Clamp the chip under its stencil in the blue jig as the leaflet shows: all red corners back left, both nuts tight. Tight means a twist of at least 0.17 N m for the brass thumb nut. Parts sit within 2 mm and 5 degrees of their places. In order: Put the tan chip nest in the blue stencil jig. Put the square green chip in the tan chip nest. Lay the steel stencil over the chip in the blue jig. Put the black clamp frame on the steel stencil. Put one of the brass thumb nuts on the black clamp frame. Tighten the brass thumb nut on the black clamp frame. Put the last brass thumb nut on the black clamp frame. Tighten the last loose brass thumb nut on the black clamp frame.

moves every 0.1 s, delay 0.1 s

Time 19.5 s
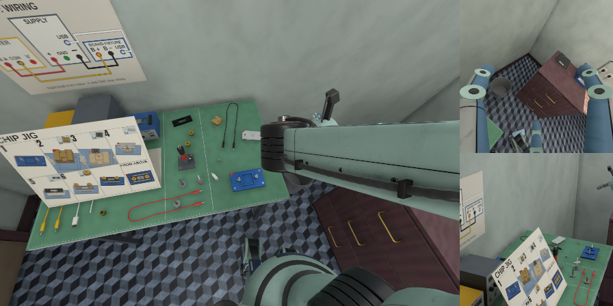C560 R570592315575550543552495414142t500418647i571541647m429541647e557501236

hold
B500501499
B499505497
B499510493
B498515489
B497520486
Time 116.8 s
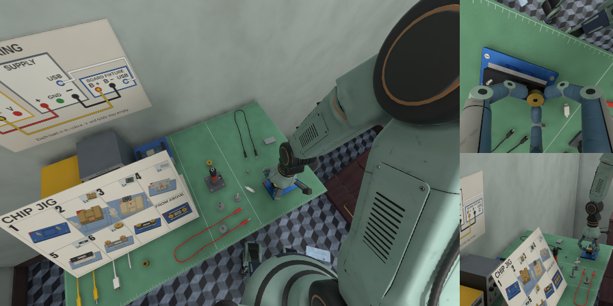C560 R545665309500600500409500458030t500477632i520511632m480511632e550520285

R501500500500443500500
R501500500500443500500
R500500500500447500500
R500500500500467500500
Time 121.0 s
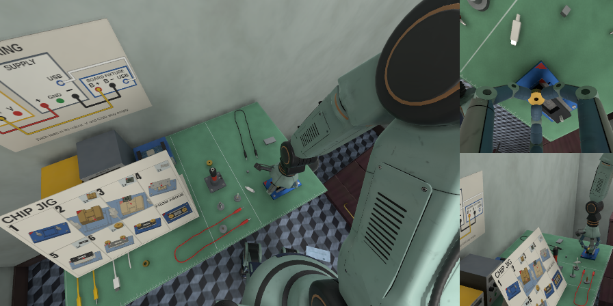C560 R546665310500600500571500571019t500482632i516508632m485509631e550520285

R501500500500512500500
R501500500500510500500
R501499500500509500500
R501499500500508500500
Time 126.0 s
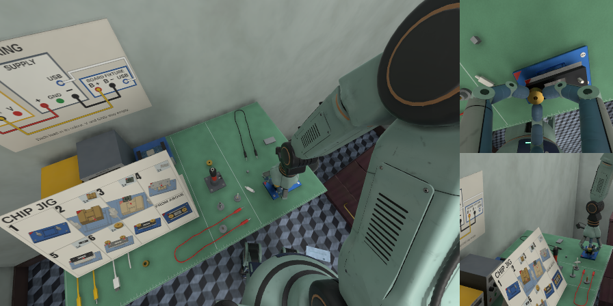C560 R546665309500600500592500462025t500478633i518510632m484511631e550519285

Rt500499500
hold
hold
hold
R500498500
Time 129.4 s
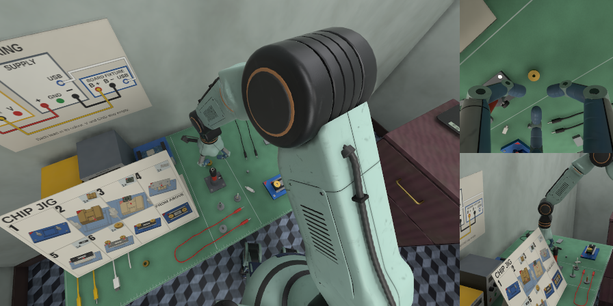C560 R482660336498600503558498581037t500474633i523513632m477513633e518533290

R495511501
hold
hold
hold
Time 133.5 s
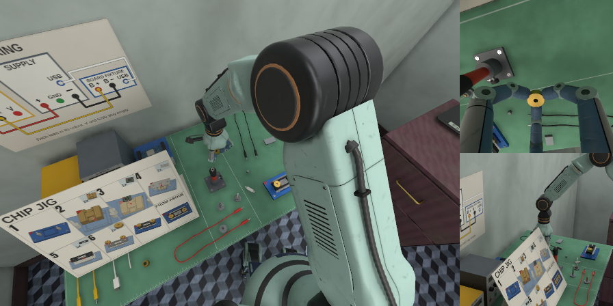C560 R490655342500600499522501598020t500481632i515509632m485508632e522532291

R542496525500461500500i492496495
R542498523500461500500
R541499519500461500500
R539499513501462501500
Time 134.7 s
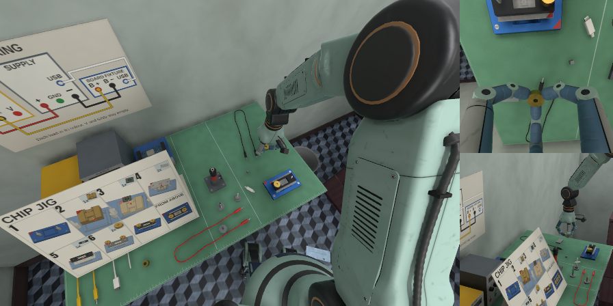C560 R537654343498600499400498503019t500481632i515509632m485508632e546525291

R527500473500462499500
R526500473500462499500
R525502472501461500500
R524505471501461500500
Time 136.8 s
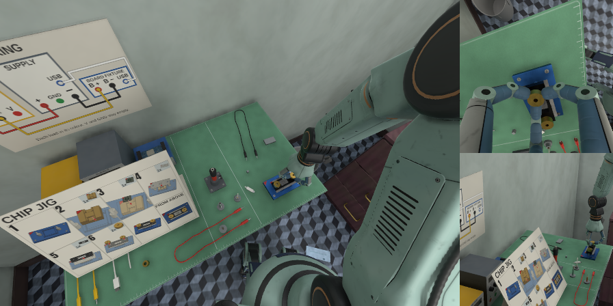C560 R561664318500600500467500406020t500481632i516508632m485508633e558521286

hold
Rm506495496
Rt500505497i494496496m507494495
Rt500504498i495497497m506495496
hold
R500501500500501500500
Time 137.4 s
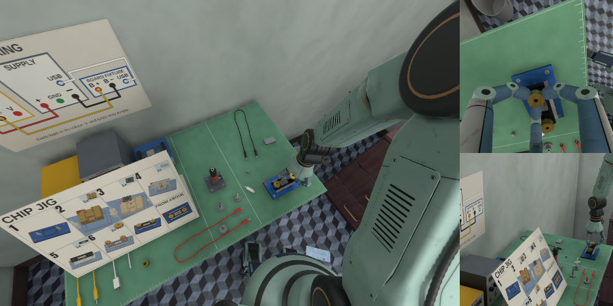C560 R561665318500600500467500406020t500481632i516508632m485508632e559522287

R500501500500506500500
R500500501500526500500
R500500501500547500500t500505497i493496496m507495495
R500501500500556500500t500506497i492496495m508494495
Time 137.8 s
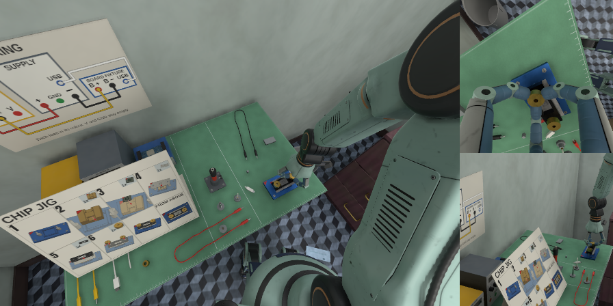C560 R561665318500600500442500418020t500481632i516508632m485508632e559522287

R500501500500558500500
R500500500499559500500
R500500500499558500500
R500500500500558500500
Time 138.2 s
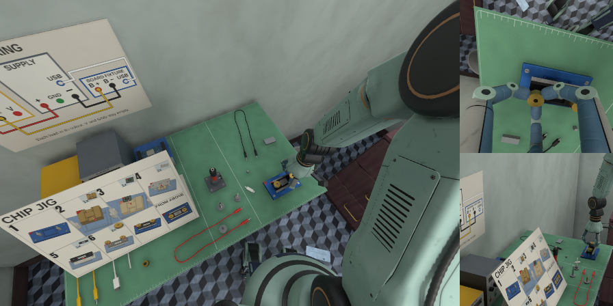C560 R561665318500600500400500493019t500481632i515508632m485508632e558522287

R500500500500558500500
R500500500500558500500
R500500500500558500500
R500500500500559500500
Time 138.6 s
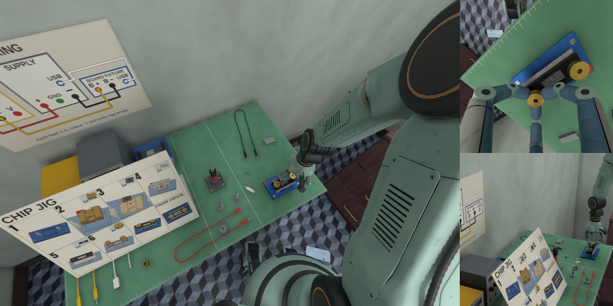C560 R561665318500600500431500572019t500481632i515508632m485508632e558522287

R500500500499559500500
R500500499499558500500
R500500499500558500500
R500500499500558500500m508493494
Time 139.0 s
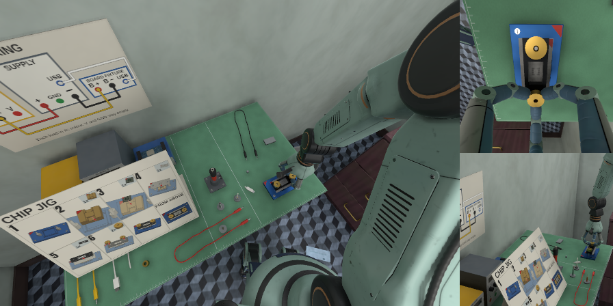C560 R561665318500600499514501599019t500481632i515508632m485508633e558522287

R500500500500558500500
R499500500500558500500
R499500500500558500500
R499500500500558500500
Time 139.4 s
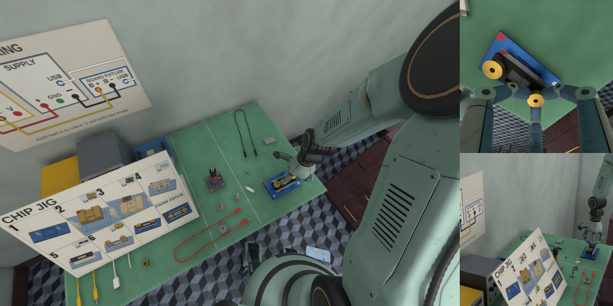C560 R561665318500600500585500553019t500481632i515508632m485508632e559522288

R499500500500559499500
R499500500500558499500
R499500500500558500500
R499500500500559500500
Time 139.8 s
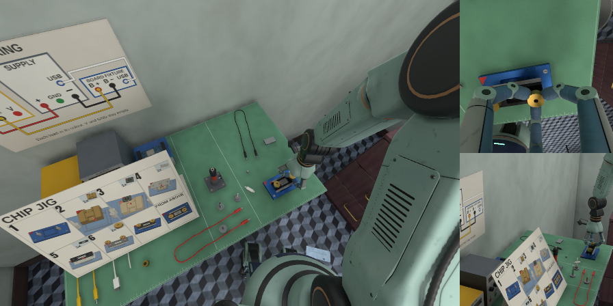C560 R561665318500600500594500467019t500481632i515509632m485508632e559522288

R499500500500558500500
R499500500500558500500
R499500501500554499500
R499500501500534499500
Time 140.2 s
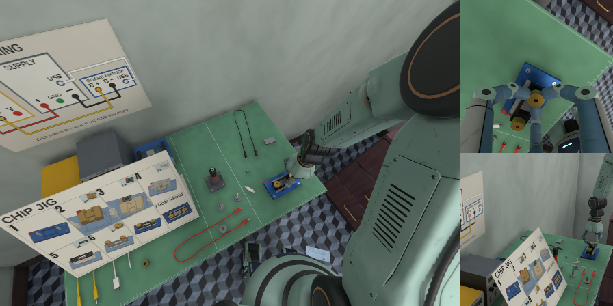C560 R561665318500600500535500406019t500481632i515508632m485508632e559522287

R500500500500512500500
hold
Rt500505497i494497497m507494495
Rt500503498i497498498m505496497
R500500501500499500500t500501499i499499499m502499499
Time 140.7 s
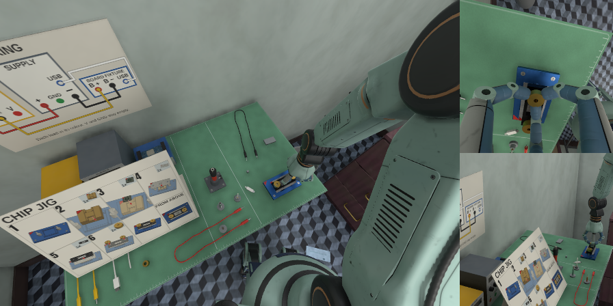C560 R561665318500600500515500401019t500481632i516508632m485508632e559522287

R500500501500494500500t500499500i501500500m499500500
R500500501500474500500t500497500i502501500m497501500
R500500500500453500500t500496500i503502500m496502500
R500500500500443500500
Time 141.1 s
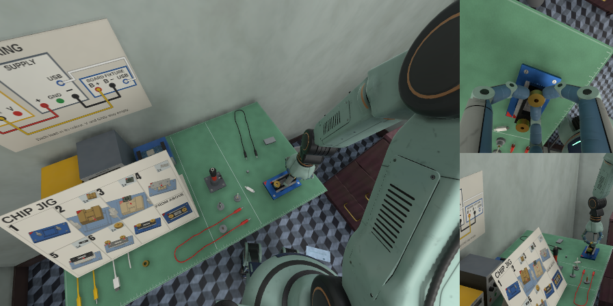C560 R561665318500600500542500409024t500479632i518510633m483508633e559522287

R501500500500441500500t500499500m498502500
R501500500500441500500i501501500m498502500
R500500500500441500500
R500500501500441501500
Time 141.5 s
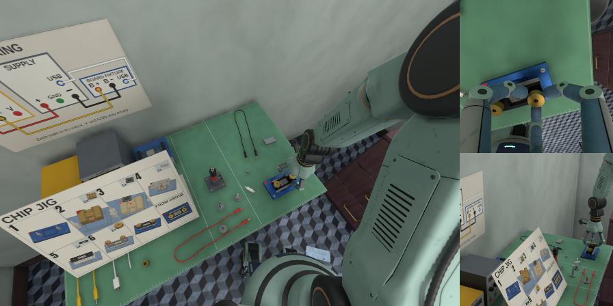C560 R561665318500600500597500476029t500477632i520511633m480511633e559522287

R500500501500442501500
R500500500500442500500
R500500500500442500500t500500501
R500500501500442500500
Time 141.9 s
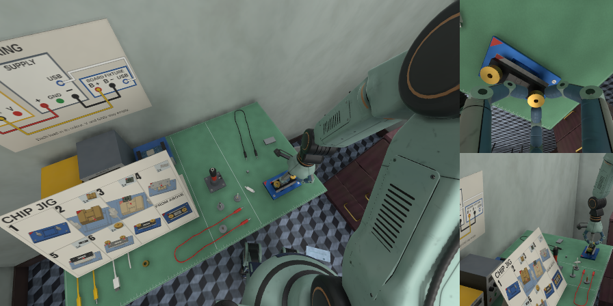C560 R561665318500600500579500561030t500477632i520511633m480512633e559522287

R500500501500442500500
R499500500500442500500
R499500500500442500500
R500500500500441501500
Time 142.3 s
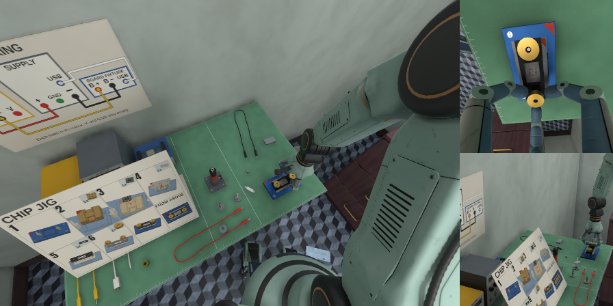C560 R561665318500600500503500600030t500477633i520511633m480512633e558522288

R500500500500442501500
R500500500500441500500
R499500500500441500500
R499500500500441500500
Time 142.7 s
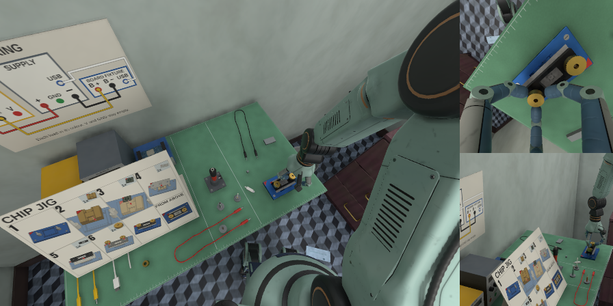C560 R561665318500600500424500564030t500477633i520511633m480512633e559522288

R500500499500442500500
R500500499500442500500
R500500499501442500500
R500500500501441500500
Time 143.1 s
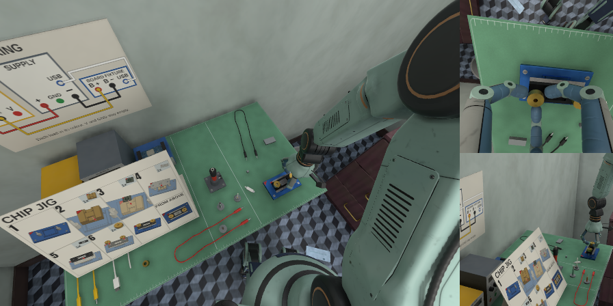C560 R561665318500600500402500481030t500477633i520511633m480512633e558522288

R501500500500441500500
R501500500500441500500
R500500499500446500500
R500500499500467500500
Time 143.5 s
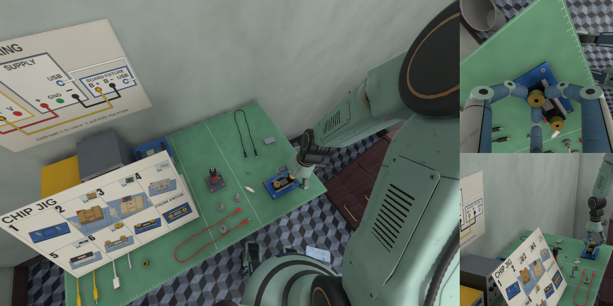C560 R561665318500600500452500412030t500477633i520511633m480512633e558522287

R500500500500488500500
hold
hold
Rt500505500i496498500m504498500
Rt500504498i496497498m505497498
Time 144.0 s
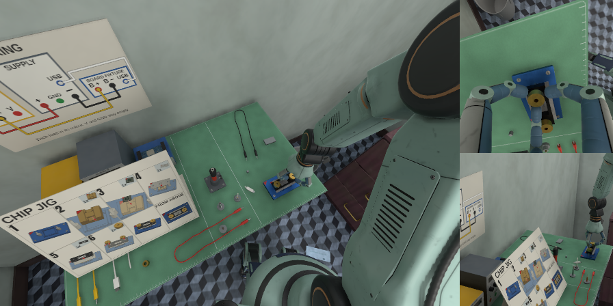C560 R561665318500600500471500404030t500477633i520511633m480512633e558522287

R500500500500501500500t500504500i497498500m504498500
R500500500500506500500t500503498i496498497m504498497
R500500500500527500500t500504498i495497497m505497497
R500500500500548500500t500502498i496498498m503498498
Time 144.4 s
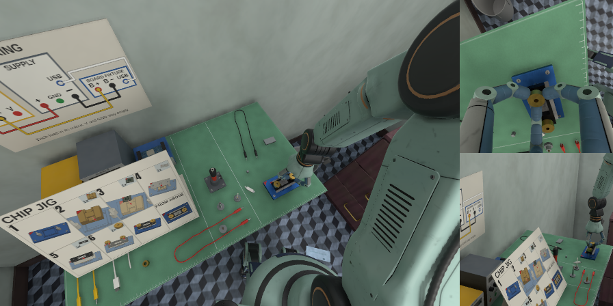C560 R561665318500600500467500406022t500481633i517510632m484509632e558522287

R500500500500557500500t500503498i495498498m503498498
R499500500500558500500
R499500500500558500500
R500500500500559500500m503498499
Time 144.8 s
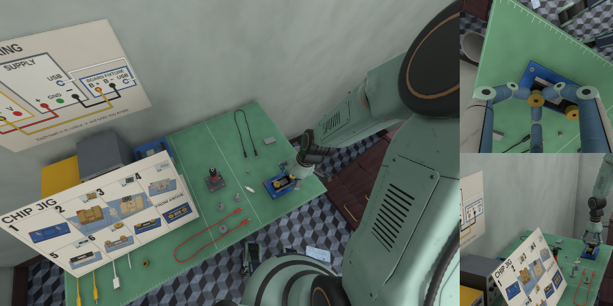C560 R561665318500600500405500467020t500481632i516509632m485509631e558522288

R500499500499559500500
R500499500499559500500m502498499
R500500500500559500500t500503499i497499499
R500500500500558500500t500502499
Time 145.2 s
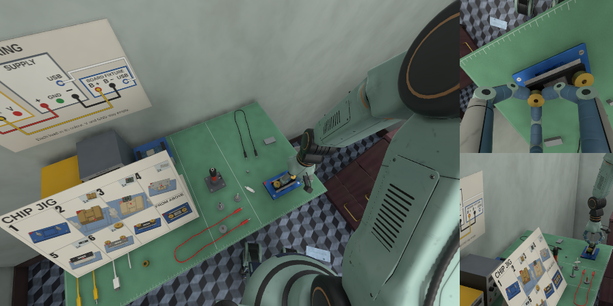C560 R561665318500600500416500554020t500481632i516509632m484509632e559522288

R500500500500558500500m502499499
R500500500500559500500m501499499
R500500500500559500500i498499499m501499500
R500500500499558500500
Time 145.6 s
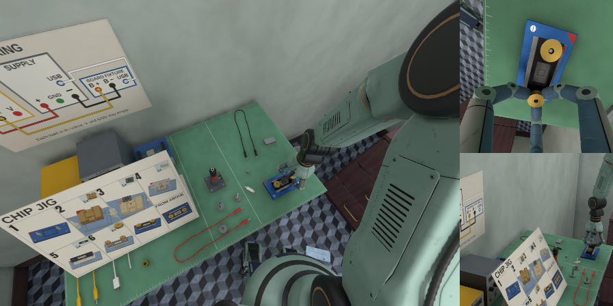C560 R561665318500600500490500599021t500481632i516509632m484509632e559522288

R500500500499558500500
R500500500500558500500t500501499i498500499
R500500500500559500500
R500500500500559500500
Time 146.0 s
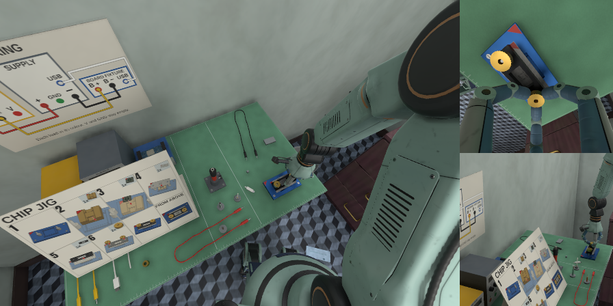C560 R561665318500600500571500571021t500481632i516509632m484509632e559522288

R500500499500558499500
R500500499500558499500m501498499
R500500500500559500500
R500500500500559500500
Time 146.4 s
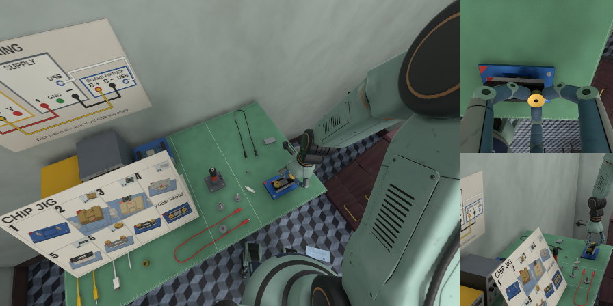C560 R561665318500600500599500489021t500481632i516509632m484509632e559522287

R500500499500558500500
R499500499500559500500m502498499
R499500500500558500500
R499500500500555500500
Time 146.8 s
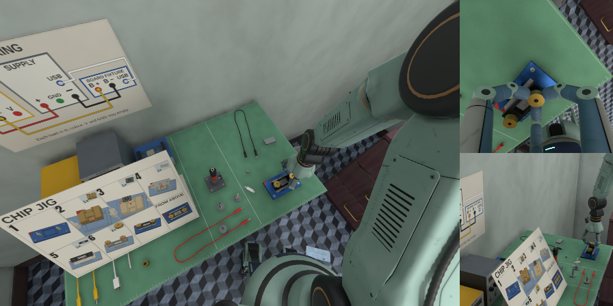C560 R561665318500600500554500416021t500481632i516509632m484509632e559522287

R500499500500534500500i497499498
hold
Rt500501500m501499499
R500500500500500500500
